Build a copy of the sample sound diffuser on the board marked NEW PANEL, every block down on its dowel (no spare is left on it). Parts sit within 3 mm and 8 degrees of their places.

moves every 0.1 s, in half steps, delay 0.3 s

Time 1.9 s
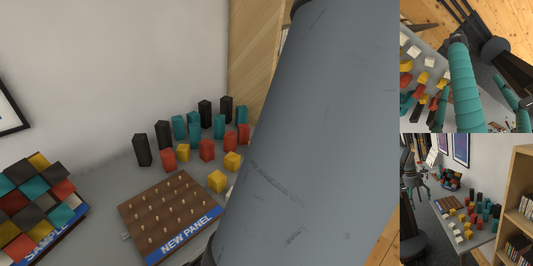C535 R565573327500600500559501419128e526489284

hold
B501500502
B503500507
B506500513
B510500520
B514500527
B517500533
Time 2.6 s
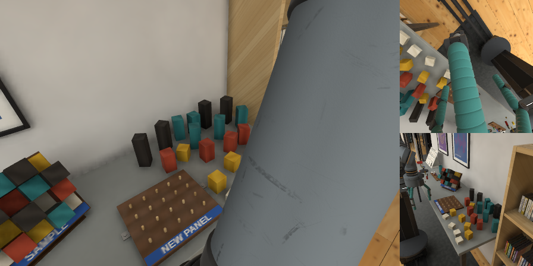C535 R564572329500600501561501421128e526489285

B521499539
B524498545
B528497550
B532495556
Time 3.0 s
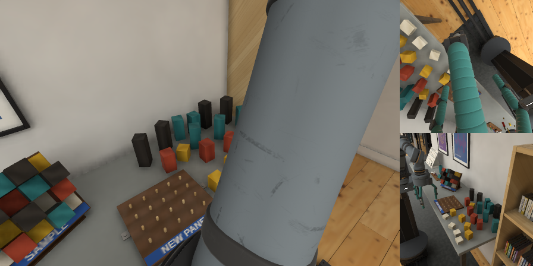C535 R558572341500600500568500427128e524490294

B535493561
B538491565
B541489569
B544486573
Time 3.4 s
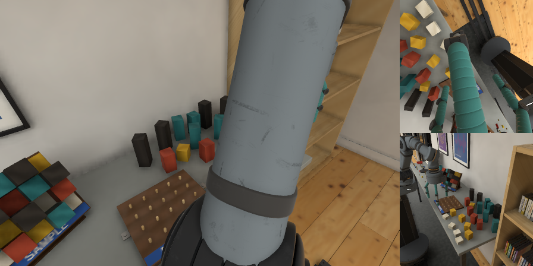C535 R547573360500600500580500439128e521490308

B546482576
B547478579
B547474581
B547470583
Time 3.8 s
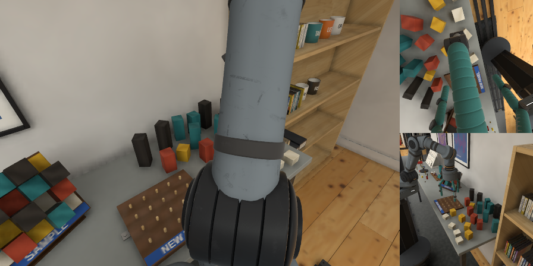C535 R531573380500600500591500458128e518490324

B547467583
B545464584
B542461584
B539459583
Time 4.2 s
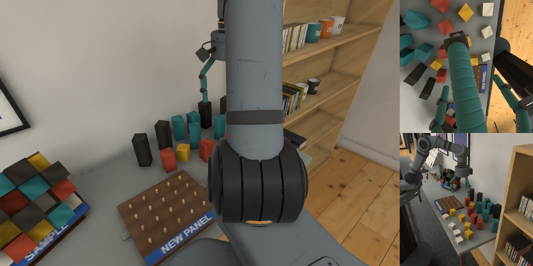C535 R514572395500600500598500482128e515490337

B536457583
B532456582
B528456580
B524457576
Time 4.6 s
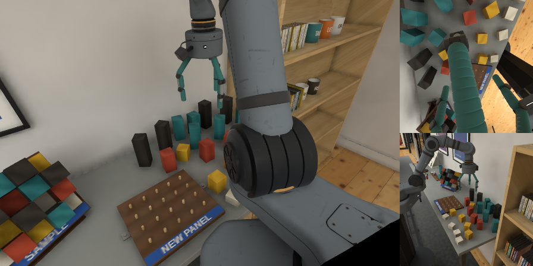C535 R498572401500600500600500508128e514490345

B520458573
B516460570
B513463566
B510467561
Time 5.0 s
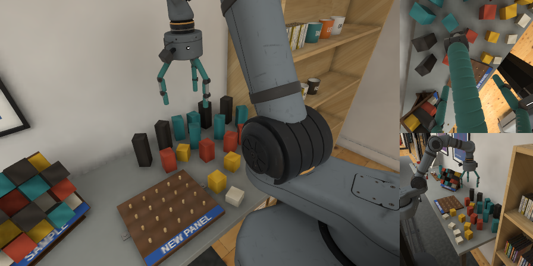C535 R486573398500600500595500531128e514490348

B507470557
B505472552
B503476545
B502479540
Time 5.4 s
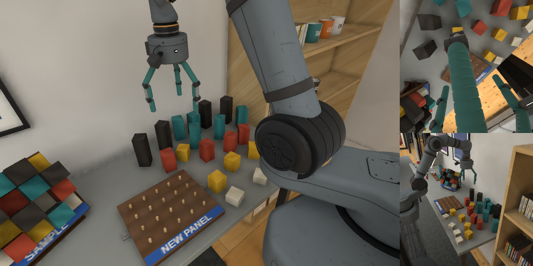C535 R477573390500600500588500548128e514490346

B501483534
B501486528
B501490522
B500493515
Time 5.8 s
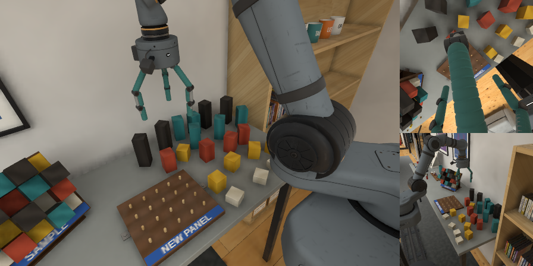C535 R473573382500600500581500559128e515490342

B499496508
hold
hold
hold
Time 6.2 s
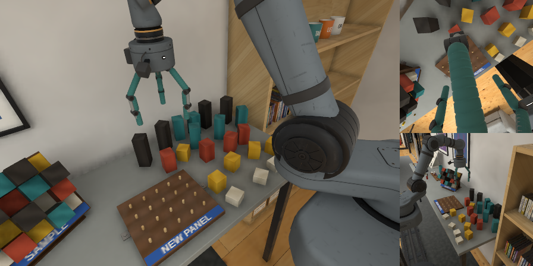C535 R471573378500600500578500563128e516490341

hold
hold
R499498490500498500500
R498496476500494500500
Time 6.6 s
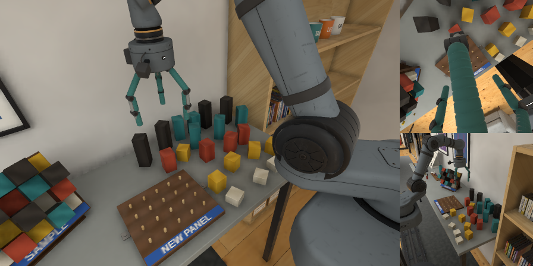C535 R471573378500600500578501563128e515490341

R497490454500488500500
R496484434500484500500
R494480414500478500500
R493478400500476500500
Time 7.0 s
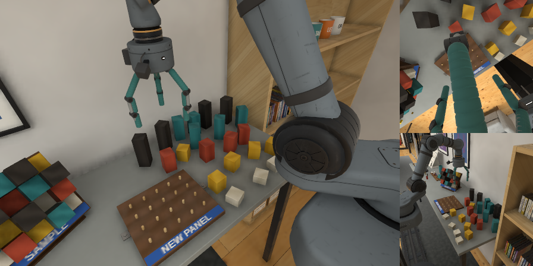C535 R471572373499600500575501566128e517488337

R491476394500474498500
R491476392500474498500
R491476392498474500500
R493476392498472500500
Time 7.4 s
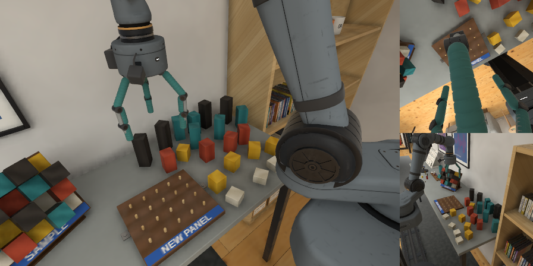C535 R469567352499600500562500579128e520484324

R493476392500472498500
R493476392500474498500
R491476392498474500500
R491476394498474500500
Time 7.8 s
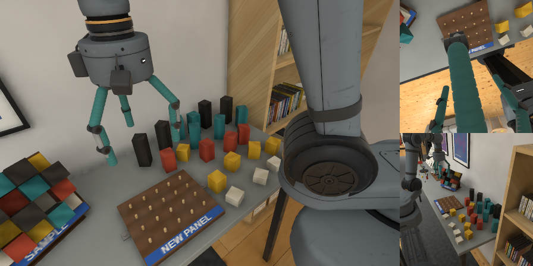C535 R467561329499600500544500590128e523482312

R493478396498474500500
R493482404498476498500
R495490426500482500500
R494500446500486500500
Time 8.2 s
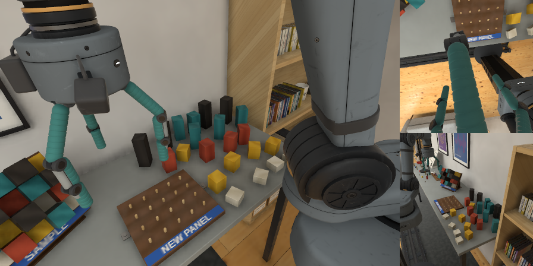C535 R465556306499600500526500597128e524482303

R498508468498492500500
R499512486
R500510496
hold
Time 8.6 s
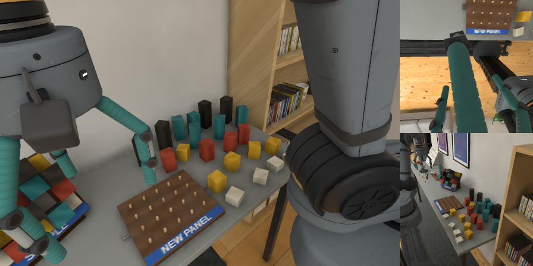C535 R463556293500600500515500599128e522483298

R500500500
hold
R500500502500500500460
R504504506500502500460
R513512511500506500460
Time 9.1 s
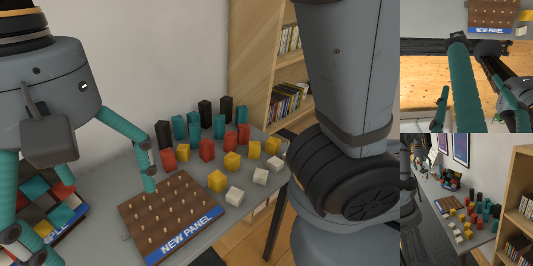C535 R463557292499600500515501599128e522483298

R524522524500514500460
R533532536500520500460
R541542549500528500460e537492508
R550550559500532500466e539492507
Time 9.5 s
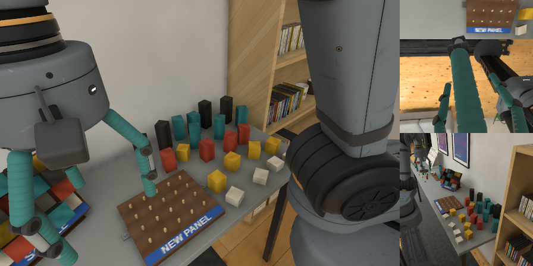C535 R466560295499600500520501598106e525482299

R554554560500534500500
R556556562500536500500
R557558564500536498500
R555558564500534498500
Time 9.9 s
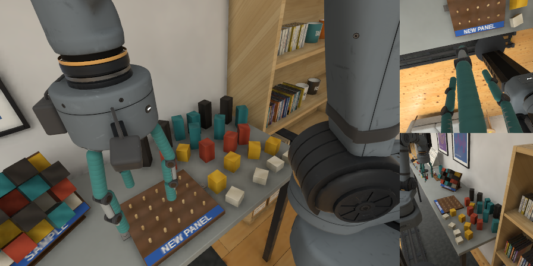C535 R476570307499600499542501591070e533480301

R555558564500534500500
R556556562502536500500
R556556562502536498500
R554556562502534498500
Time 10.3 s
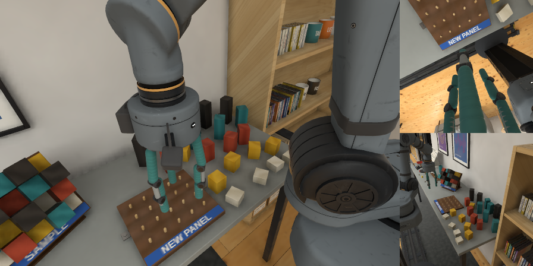C535 R489584320499600499565502576063e537480305

R555556564500534500500e482504527
R557556564500536500500e474508530
R556556560502536500500e471512542
R554558560502534498500e472516556
